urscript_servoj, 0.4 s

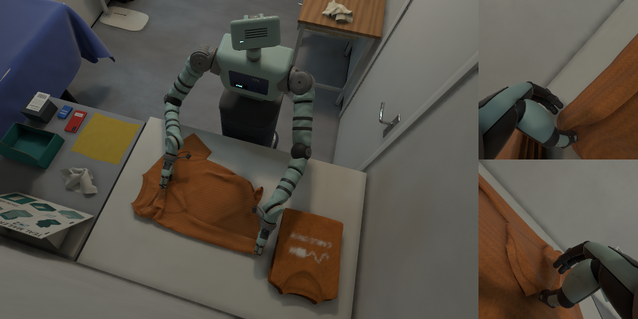R joints 28 35 -19 100 17 -57 56, 616 -249 37, 48 0 -88, 88 0 48, 40, tips 13 13 104, 18 66 105, 3 65 105. L joints 63 29 -29 46 40 -46 35, 760 255 37, 27 0 -96, -96 0 -27, 40, tips 13 -13 105, 18 -66 105, 3 -66 105. Torso joints 218. Base. Camera 950 214 1315, -40 -12 -91, -31 95 1
servoj([0.4828, 0.6022, -0.3318, 1.7526, 0.2929, -0.9915, 0.9748]) # right
rq_move(129) # right
set_thumb([0.013, 0.013, 0.104]) # right
set_index([0.018, 0.066, 0.105]) # right
set_middle([0.003, 0.065, 0.105]) # right
servoj([1.0983, 0.5108, -0.5065, 0.7996, 0.6992, -0.8013, 0.6152]) # left
rq_move(127) # left
set_thumb([0.013, -0.013, 0.105]) # left
set_index([0.018, -0.066, 0.105]) # left
set_middle([0.003, -0.066, 0.105]) # left
set_torso([0.218])
set_base([0.000, 0.000, 0.0000])

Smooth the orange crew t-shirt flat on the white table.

servoj([0.4670, 0.6399, -0.2921, 1.8893, 0.4318, -1.1653, 0.9868]) # right
set_index([0.018, 0.066, 0.106]) # right
set_middle([0.004, 0.065, 0.105]) # right
servoj([1.1107, 0.5624, -0.4787, 0.9224, 0.7879, -0.9684, 0.6556]) # left
rq_move(126) # left
